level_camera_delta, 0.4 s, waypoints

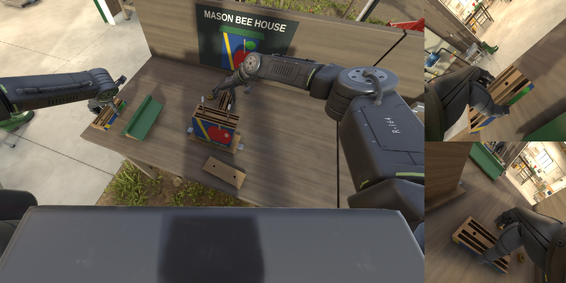R 55 512 486, 1 100 0, -96 1 29, 74, tips 13 -4 105, 17 83 105, 3 82 105, -11 82 102, -23 80 90. L -417 504 414, -1 100 0, 95 0 -33, 52, tips 14 -6 105, 18 -71 106, 3 -71 105, -10 -71 102, -23 -70 92. Base. Camera 566, 0 88 47, 100 0 0

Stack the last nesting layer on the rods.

R500500500500500500501i500500500m500500500r500500500l500502498 L619388450500559500486t499469493i500518498m501509498r500504500l500502500 B500500500
